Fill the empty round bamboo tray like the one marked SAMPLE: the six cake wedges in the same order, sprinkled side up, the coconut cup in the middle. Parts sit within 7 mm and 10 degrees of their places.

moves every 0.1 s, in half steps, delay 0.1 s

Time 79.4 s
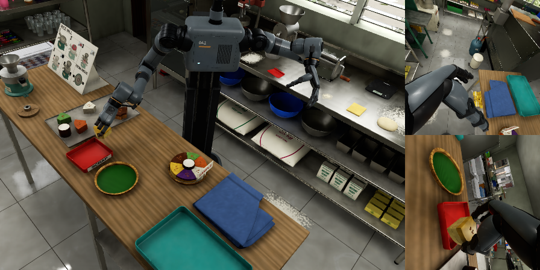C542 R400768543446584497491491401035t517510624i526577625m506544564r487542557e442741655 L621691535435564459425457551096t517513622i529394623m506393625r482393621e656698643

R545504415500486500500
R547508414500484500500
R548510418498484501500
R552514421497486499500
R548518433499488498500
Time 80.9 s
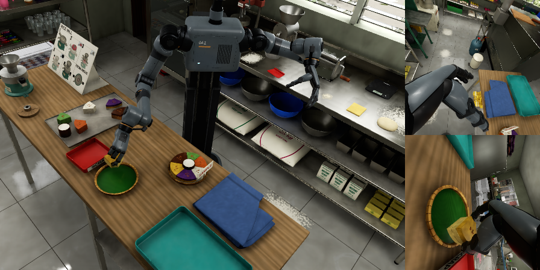C542 R423776504448584486513492401035t517510624i526577625m506544564r487542557e442746623 L621691535435564459425457551096t517513622i529394624m506393625r482393621e656698643

R504520499
R500530500
R500532500
R500528500
R501524502
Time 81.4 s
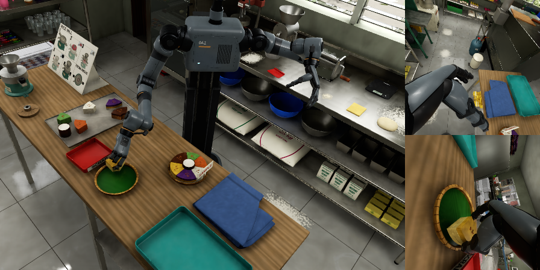C542 R424781504448584487513492401035t517510624i526577625m506544564r487542557e444747622 L621691535435564459425457551096t517513622i529394623m506393625r482393621e656698643

R501520502
R499514503
R499508503
R499506503
hold
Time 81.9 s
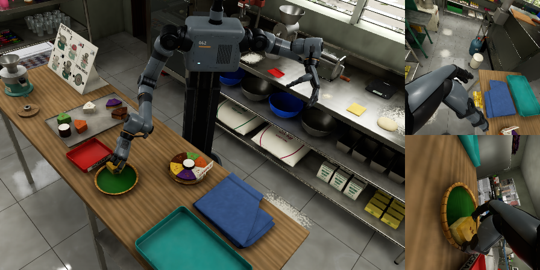C542 R424787504448584487513492401035t517510624i526577625m506544564r487542557e445748623 L621691535435564459425457551096t517513622i529394624m506393625r482393621e656698643

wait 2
Rt501507500i499493499
R500500500t500499500i500499500
Ri500501500
Rt500499500i500502500
Rt500499500i500502500
Rt500498500i500503500
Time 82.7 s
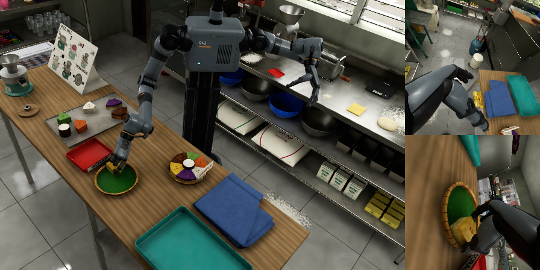C542 R424787504448584487513492401038t517507624i527579625m506544564r487542557e445748623 L621691535435564459425457551096t517513622i529394623m506393625r482393621e656698643

Rt500495500i500507500m500499504r500499504
Rt500497500m500499507r500499505
Rt500499500m500499507r500499505
Rt500502500m500500506r500499505
R501494502t501496500i501507500m500501504r500499505
R501486502t500495500m500501503
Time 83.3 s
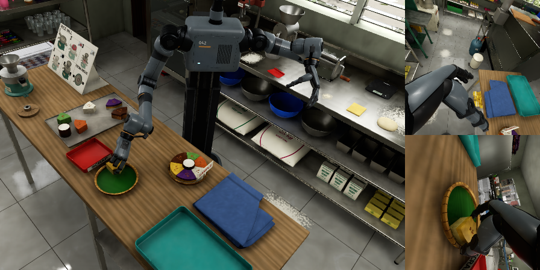C542 R424787504448584487513492401044t516504624i527586625m506543572r487541563e445748623 L621691535435564459425457551096t517513622i529394624m506393625r482393621e656698643

R500472500
R500458500
R491456505500506500500
R477464517500516500500
R462470529500526500500
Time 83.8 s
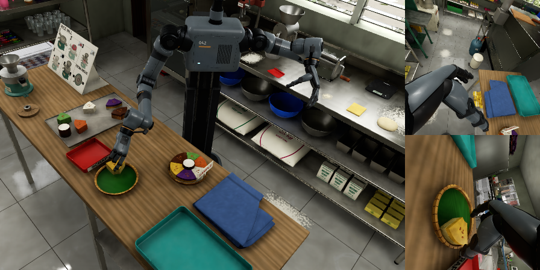C542 R423779505448584487511492401053t517499624i528593625m506544575r487540566e444747623 L621691535435564459425457551096t517513622i529394624m506393625r482393621e656698643

R451476540501534497500
R445480546501536497500
R442484551499536498500
R443488553499536498500e502502516
R444490555500536500500
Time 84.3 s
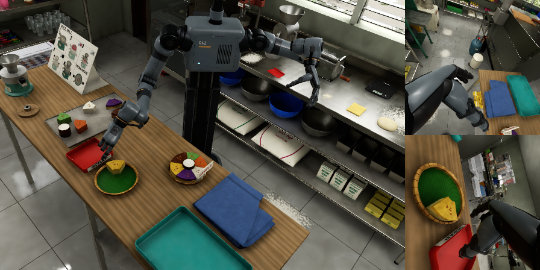C542 R410773516448586503482492402053t517499624i528593625m506544575r487540566e446748626 L621691535435564459425457551096t517513622i529394624m506393625r482393621e656698643

R444492557502536499500
R449494557501536497500
R452494561499536498500
R453494562500538500500
R453496564500538500500
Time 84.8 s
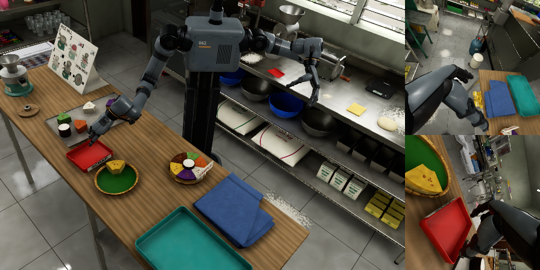C542 R396771533454587519450493414053t517499624i528593625m506544575r487540566e447749630 L621691535435564459425457551096t517513622i529394624m506393625r482393621e656698643

R455498564499536498500
R458498565499534498500
R460498566500534500500
R461500568500536500500
R462500570497538499500e502498512
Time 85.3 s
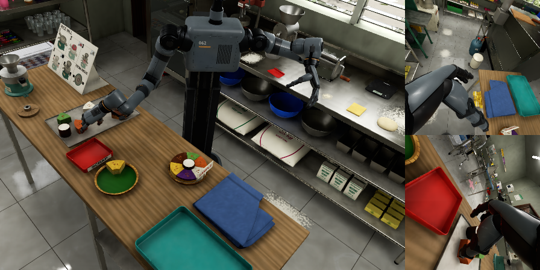C542 R385770549464588531426493433053t517499624i528593625m506544575r487540566e450750633 L621691535435564459425457551096t517513622i529394624m506393625r482393621e656698643

R465500573497538499500
R467502572500536500500
R469504571500536500500
R470502573500536500500
R472502574497536499500
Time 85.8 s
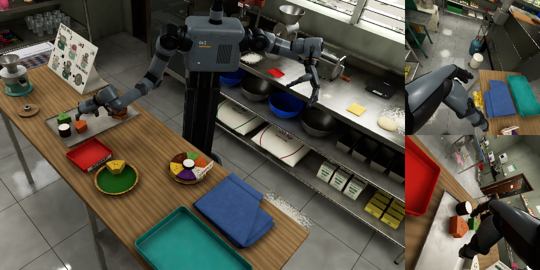C542 R375771571479589541406493466053t517499624i528593625m506544575r487540566e451750636 L621691535435564459425457551096t517513622i529394624m506393625r482393621e656697643

R475504576497536499500
R477506577500534500500
R477508577500534500500e499498513
R479510576498536501500e499498513
R481510575498536501500
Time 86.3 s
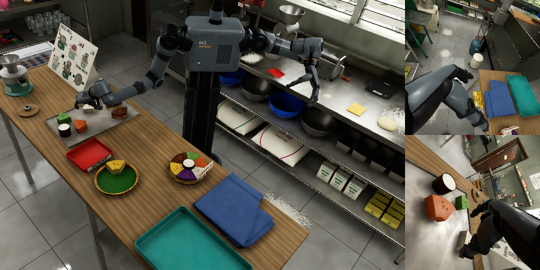C542 R369772593494590544400494500053t517499624i528593625m506544575r487540566e453750638 L621691535435564459425457551096t517513622i529394624m506393625r482393621e656698643

R484514572498534501500
R487514562498530501500
R490512548500524500500
R494512534500516500500
R497508520501510502500
